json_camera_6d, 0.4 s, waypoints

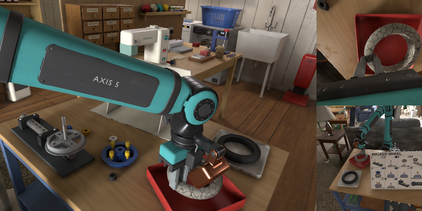R 50 188 561, -8 89 45, 77 -23 59, 22. Camera 488, 7 -89 -45
{"arm": {"position": [0.050, 0.188, 0.561], "rotation": [-0.627, -0.396, 0.670, 0.774, -0.225, 0.591], "gripper": 0.022}}

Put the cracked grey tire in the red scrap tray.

{"arm": {"position": [0.055, 0.200, 0.566], "rotation": [-0.622, -0.396, 0.676, 0.779, -0.228, 0.584], "gripper": 0.000}}
